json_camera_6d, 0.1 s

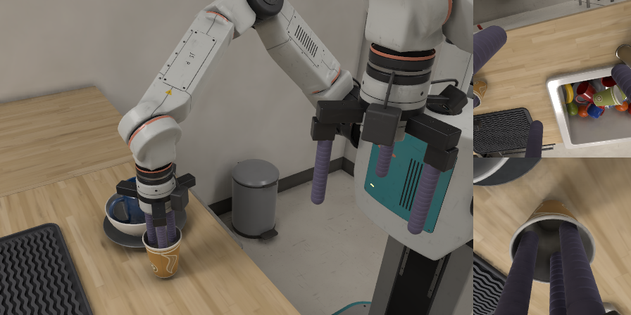R -144 165 823, -1 85 52, 74 -34 57, 27. L 167 46 524, -1 85 52, 53 44 -72, 116. Camera 652, 1 -86 -52
{"right": {"position": [-0.144, 0.165, 0.823], "rotation": [-0.668, -0.391, 0.634, 0.744, -0.342, 0.574], "gripper": 0.027}, "left": {"position": [0.167, 0.046, 0.524], "rotation": [0.847, -0.269, 0.458, 0.531, 0.444, -0.722], "gripper": 0.116}}

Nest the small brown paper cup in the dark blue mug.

{"right": {"position": [-0.147, 0.127, 0.809], "rotation": [-0.668, -0.390, 0.634, 0.744, -0.340, 0.575], "gripper": 0.030}, "left": {"position": [0.167, 0.046, 0.524], "rotation": [0.847, -0.268, 0.458, 0.531, 0.444, -0.721], "gripper": 0.116}}
